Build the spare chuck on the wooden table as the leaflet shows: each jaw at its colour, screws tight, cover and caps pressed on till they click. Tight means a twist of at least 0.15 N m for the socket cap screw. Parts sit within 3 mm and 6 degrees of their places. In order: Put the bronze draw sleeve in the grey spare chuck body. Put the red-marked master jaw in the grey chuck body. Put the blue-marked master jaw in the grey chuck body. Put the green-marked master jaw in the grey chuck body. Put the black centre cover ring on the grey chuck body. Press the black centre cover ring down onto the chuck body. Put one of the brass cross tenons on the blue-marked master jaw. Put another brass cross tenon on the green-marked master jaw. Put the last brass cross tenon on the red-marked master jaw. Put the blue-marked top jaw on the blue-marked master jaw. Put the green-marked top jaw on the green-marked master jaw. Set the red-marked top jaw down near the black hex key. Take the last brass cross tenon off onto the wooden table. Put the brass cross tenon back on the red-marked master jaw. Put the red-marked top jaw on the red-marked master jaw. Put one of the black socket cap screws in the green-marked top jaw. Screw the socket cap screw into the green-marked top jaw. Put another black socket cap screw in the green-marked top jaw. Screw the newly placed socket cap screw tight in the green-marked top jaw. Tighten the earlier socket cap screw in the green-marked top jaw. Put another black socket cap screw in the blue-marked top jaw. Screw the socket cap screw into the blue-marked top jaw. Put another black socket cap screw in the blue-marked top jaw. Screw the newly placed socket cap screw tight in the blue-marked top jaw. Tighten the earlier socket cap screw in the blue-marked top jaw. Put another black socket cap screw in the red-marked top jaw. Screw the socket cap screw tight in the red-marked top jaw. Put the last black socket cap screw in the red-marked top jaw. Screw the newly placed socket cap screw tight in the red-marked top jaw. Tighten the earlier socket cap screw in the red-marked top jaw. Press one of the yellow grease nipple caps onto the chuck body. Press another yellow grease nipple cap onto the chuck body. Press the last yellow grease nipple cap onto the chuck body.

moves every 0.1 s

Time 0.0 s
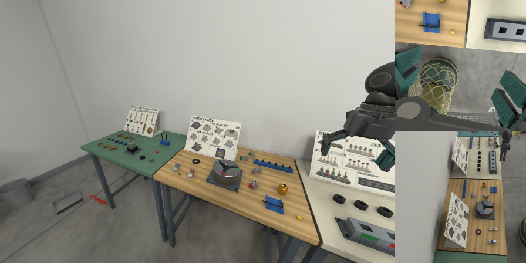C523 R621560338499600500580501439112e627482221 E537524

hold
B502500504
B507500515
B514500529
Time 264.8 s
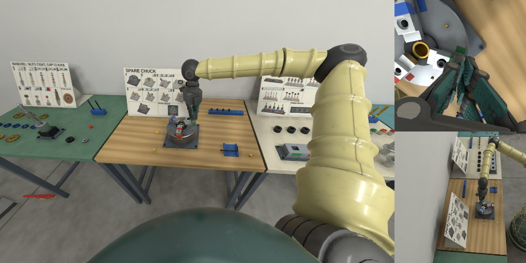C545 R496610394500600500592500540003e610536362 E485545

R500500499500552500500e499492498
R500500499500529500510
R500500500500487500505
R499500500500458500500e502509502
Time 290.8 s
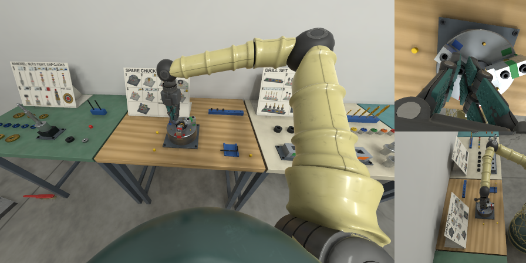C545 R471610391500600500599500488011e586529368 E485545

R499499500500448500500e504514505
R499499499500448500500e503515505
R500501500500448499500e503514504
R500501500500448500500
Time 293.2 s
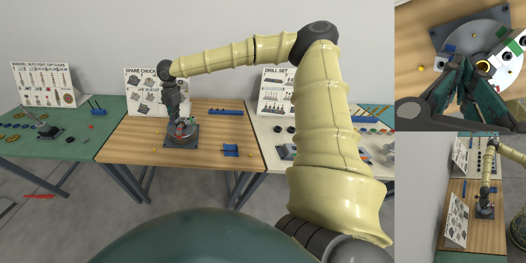C545 R471610392500600500579500438003e585525367 E485545

hold
R500499500500500500500
hold
hold
R499500499500478500510e502508503
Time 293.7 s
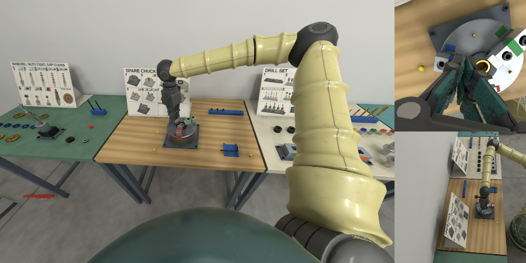C545 R471610392500600500579500438003e585526367 E485545

R499500499500456500505e504514505
R500500500500448500500e504515505
R500500500500448500500e503515505
R499500500500448499500e503515505
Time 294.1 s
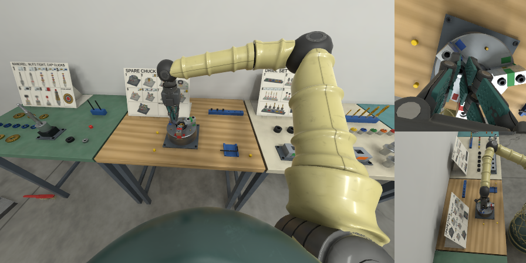C545 R471610392500600500600500505011e587532369 E485545

R500500500500448499500
R500500500500448500500e503512503
R500500499500448500500e503514504
R500500499500448500500e502514504
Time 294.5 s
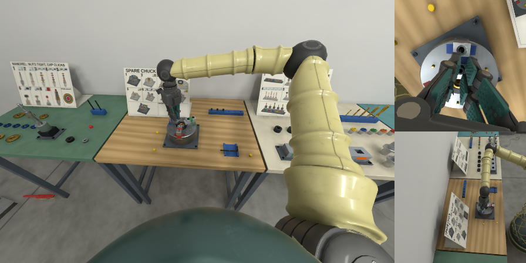C545 R471610392500600500574500568011e588538371 E485545

R499500500500448500500
R499500500500448500500e501511503
R500500500500448499500e502512503
R500501500500468500489
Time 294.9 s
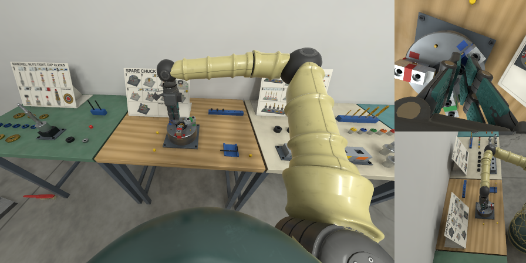C545 R471610392500600500494500600011e589543372 E485545

R500500499500509500500e500497499
R499499499500540500500e499492498
R499499499500551500500e498490498
R499499500500552500500e498488497
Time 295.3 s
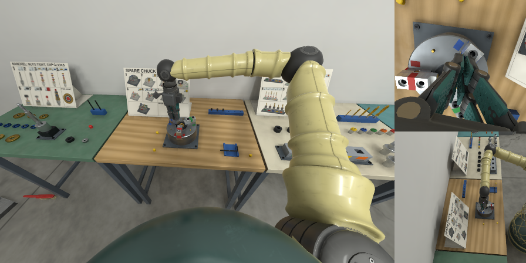C545 R471610392500600500534500594003e588540372 E485545

R499499500500552500500e498488497
R500499499500552500500e498487496
R500499499500553500500e498487496
R500499499500552500500e497487496
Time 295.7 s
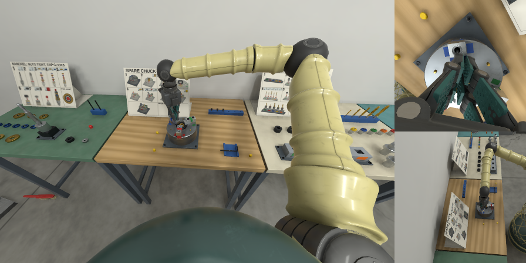C545 R471610392500600500586500551003e587535370 E485545

R500499499500552500500e497487496
R500499499500552500500e497487496
R500499499500552500500
R499499499500549500510e496485495
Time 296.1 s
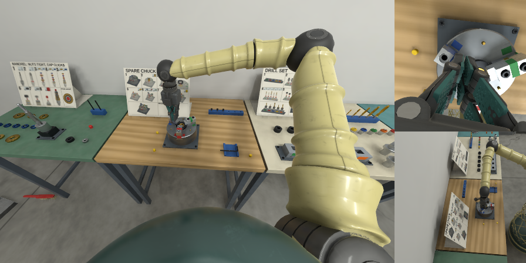C545 R471610392500600500594500465003e586528368 E485545

R499499499500517500505
R500500500500475500500e503509503
R500501500500453500500e504515505
R500500500500448500500e504516505
